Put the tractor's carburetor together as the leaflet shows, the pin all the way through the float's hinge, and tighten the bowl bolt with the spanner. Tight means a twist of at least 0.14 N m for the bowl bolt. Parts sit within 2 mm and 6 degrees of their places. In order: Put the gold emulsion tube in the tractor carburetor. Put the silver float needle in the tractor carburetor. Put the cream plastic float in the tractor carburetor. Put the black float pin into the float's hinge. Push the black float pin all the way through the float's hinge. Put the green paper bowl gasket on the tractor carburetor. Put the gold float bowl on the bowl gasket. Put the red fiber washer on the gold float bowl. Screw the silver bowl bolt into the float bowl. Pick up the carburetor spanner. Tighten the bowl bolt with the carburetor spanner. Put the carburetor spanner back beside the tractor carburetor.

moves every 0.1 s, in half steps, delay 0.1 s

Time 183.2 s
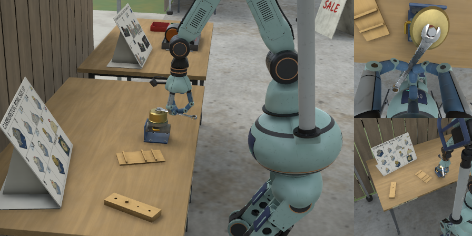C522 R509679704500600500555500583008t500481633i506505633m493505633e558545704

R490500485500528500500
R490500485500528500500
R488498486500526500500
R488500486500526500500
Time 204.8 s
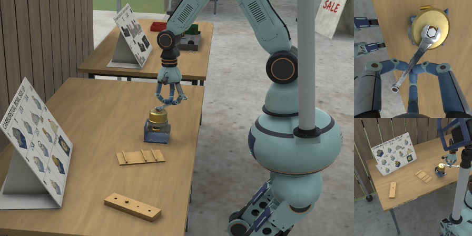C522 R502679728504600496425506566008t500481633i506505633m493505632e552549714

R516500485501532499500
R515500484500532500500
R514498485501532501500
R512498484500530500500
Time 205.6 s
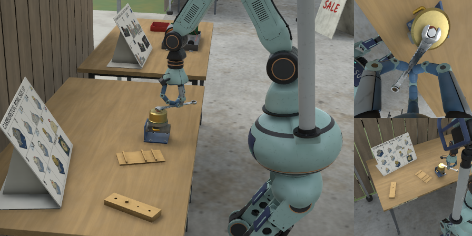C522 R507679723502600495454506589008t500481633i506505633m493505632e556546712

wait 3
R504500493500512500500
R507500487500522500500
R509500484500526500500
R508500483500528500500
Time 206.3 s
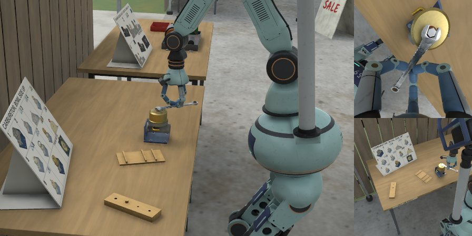C522 R508679722502600495462506592008t500481633i505505633m493505632e557546712

R508500483500528500500
R505500483500526500500
R505500483500528500500
R504500481500528500500
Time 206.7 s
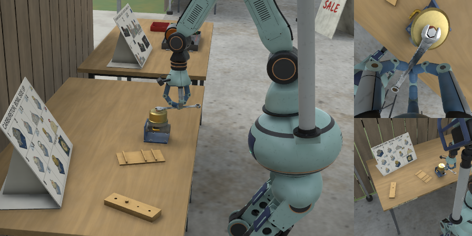C522 R509679718501600494482506598008t500481633i505505633m493505632e558545710

R504500481500526500500
R502500483500524500500
R501500490500516500500
hold
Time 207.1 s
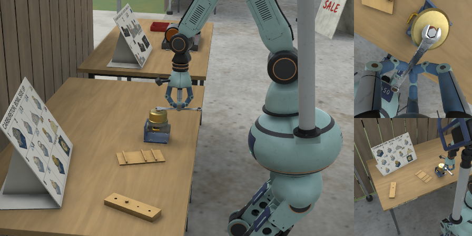C522 R510679714499600495502505600008t500481633i505505633m493505632e559544709

hold
hold
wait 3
R500500492500512500500
R499500483500524500500
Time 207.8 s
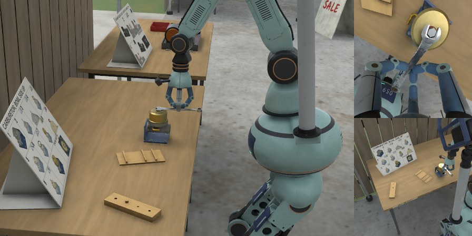C522 R510679714499600494504506600008t500481633i505505633m493505632e559544709

R499500480500526500500
R498500482500526500500
R498500482500528500500
R497500480500528500500
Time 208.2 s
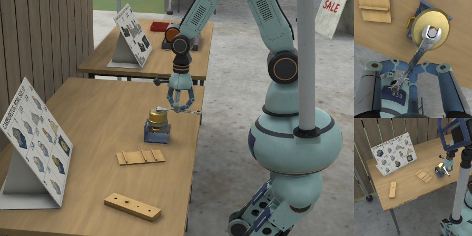C522 R510679710498600495523506597008t500481633i505505633m493505632e560544707

R495500482500526500500
R494500483500526500500
R494500483499526499500
R494500483499526499500
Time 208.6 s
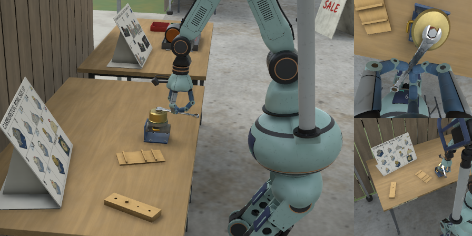C522 R509679706497600495543506590008t500481633i505505633m493505632e560544706

R495500490500516500500
hold
hold
hold
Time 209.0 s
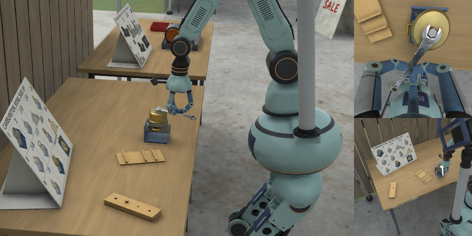C522 R509679704497600495554506584008t500481633i505505633m493505632e559544705

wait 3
R497500492500512500500
R492500485500524500500
R489500482501528499500
R488500483501530499500
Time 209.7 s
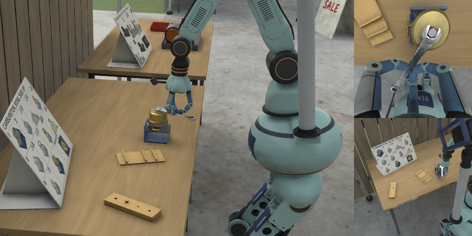C522 R508679702496600495561506579008t500481633i505505633m493505632e559544705

R488500483500530500500
R485500484500528500500
R487500485500528500500
R485500486500526500500
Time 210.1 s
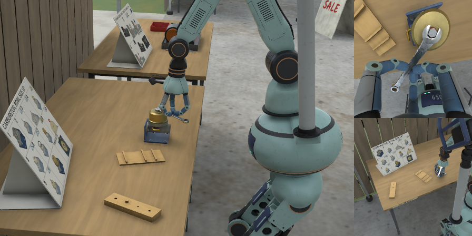C522 R505679699496600497577505563008t500481633i505505633m493505633e558545703

R491500492500516500500
hold
hold
hold
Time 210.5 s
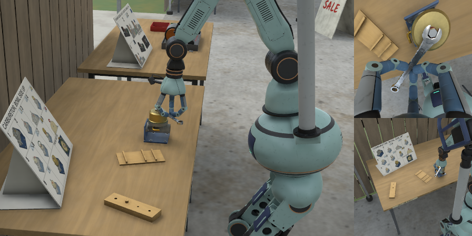C522 R503679697495600498585505553008t500481633i505505633m493505633e557545702

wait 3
R494500495500510500500
R490500490500518500500
R487500491500520500500
R487500491500522500500
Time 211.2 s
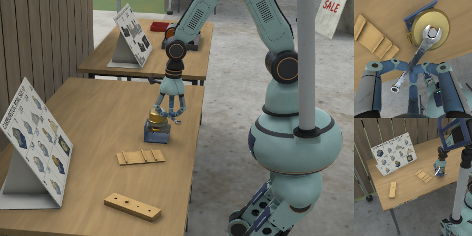C522 R502679696495600498588505547008t500481633i505505633m493505633e556546702

R487500491500522500500
R488500492500520500500
R491500495500512500500
R496500496
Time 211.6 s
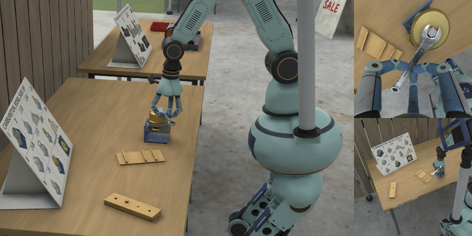C522 R500679695495600499595505532008t500481633i506505633m493505633e555547701

hold
hold
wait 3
R504500496500494500500
R510500493500488500500
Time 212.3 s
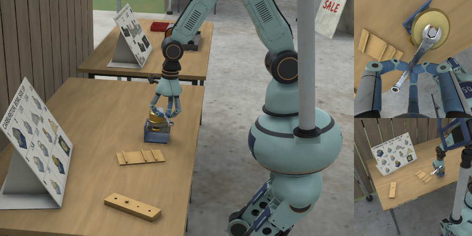C522 R499679695495600499595505530008t500481633i506505633m493506633e555547701

R514498485
R515496481
R514482483
R509470487
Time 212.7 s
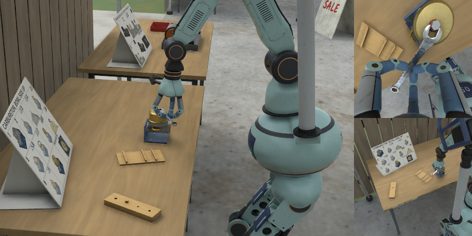C522 R502678692495600498594505535008t500481633i506505633m493505633e556546700

R504478493i494495495m505496496
hold
hold
hold
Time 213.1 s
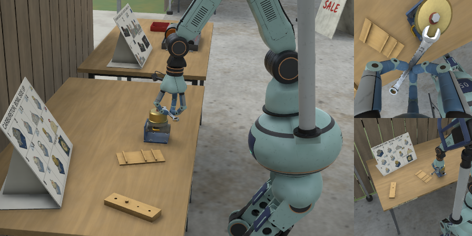C522 R503674690495600498594505535007t500481634i506505632m493504632e560544700

R503498511500484500500
R506498522500470500500
R505498527500466500500
R505500527500464500500
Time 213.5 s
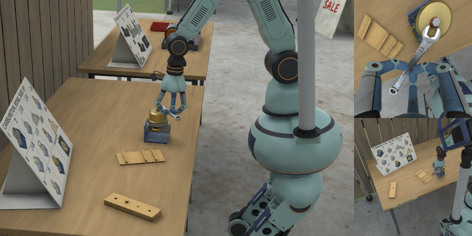C522 R504674693495600498589505545007t500481634i505504632m493504632e561544701

R507500525500464500500
R507500525500464500500
R505498527500464500500
R505498527500464500500
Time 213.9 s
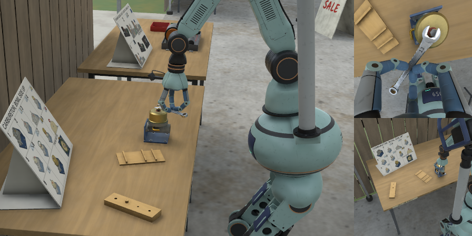C522 R505674698496600496573505568007t500481634i505504632m493504632e561543703

R505500527500464500500
R507500525500464500500
R507500525501464499500
R507498528501464499500
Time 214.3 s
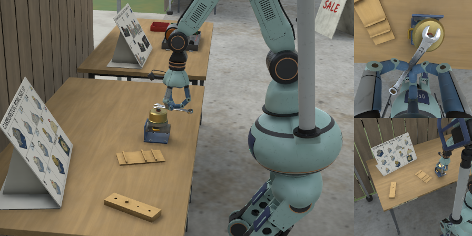C522 R506674704497600495552506585007t500481634i505504632m493504632e562543705

R505498527500464500500
R505498527500464500500
R505500527500464500500
R505500527500464500500
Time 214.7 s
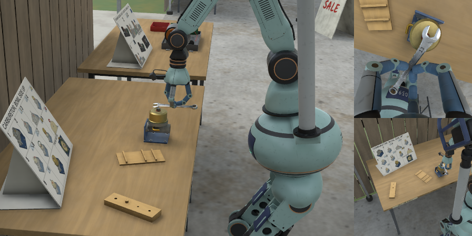C522 R507674710499600495527505596007t500481634i505504632m493504632e562543707

R507500525500464500500
R507498525501464499500
R505498527501464499500
R505500527499464499500
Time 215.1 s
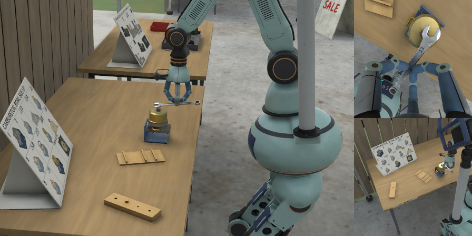C522 R509674716500600495499505600007t500481634i505504632m493504632e562543709

R507500525499464499500
R505500524500464500500
R504498523500468500500
R505498521500472500500
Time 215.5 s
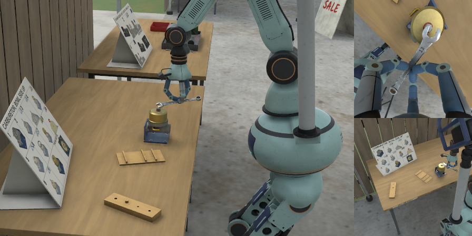C522 R510674722502600494471506596007t500481634i505504632m493504632e562543711

R502500513
R500500503500496500500
hold
hold
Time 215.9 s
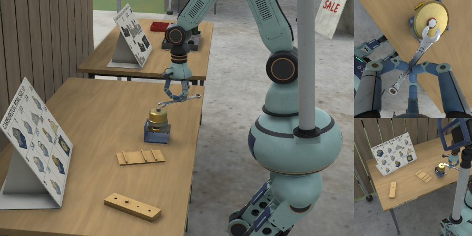C522 R510674724503600494459506591007t500481634i505504632m493504632e561544712

hold
R497484503501508499500
R493470507501518499500
R485470519501526501500
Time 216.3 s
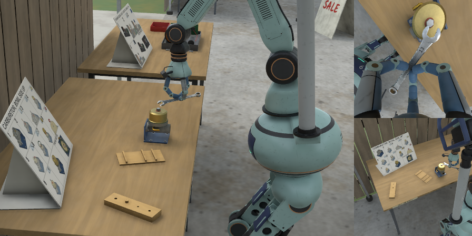C522 R510671725503600495463506593007t500481634i505504632m493504632e562543711

R476480529501532501500
R467494535501536499500
R464508535501536499500
R463518537501536499500
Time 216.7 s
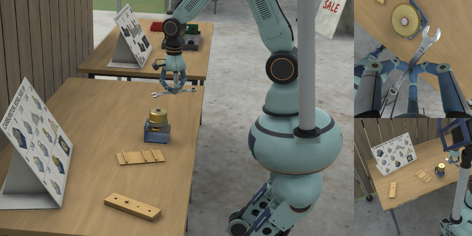C522 R504668731502600495487505599007t500481634i505504632m493504632e562544713

R466522537503536500500
R467524535503536500500
R469526534501536501500
R469528534501536501500
